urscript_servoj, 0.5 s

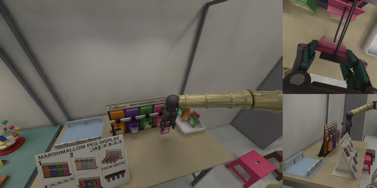R joints 111 52 62 126 -87 -73 57, 590 -192 180, 1 0 -100, 23 -97 0, 69. Torso joints 672. Base. Camera 139 -1 761, 84 0 -55, 0 -100 0
servoj([1.9378, 0.9100, 1.0737, 2.2010, -1.5113, -1.2765, 0.9936])
rq_move(99)
set_torso([0.672])
set_base([0.000, 0.000, 0.0000])

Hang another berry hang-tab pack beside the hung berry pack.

servoj([1.9093, 0.8721, 1.0760, 2.1365, -1.5155, -1.2588, 0.9692])
rq_move(103)
set_base([0.000, 0.000, 0.0001])
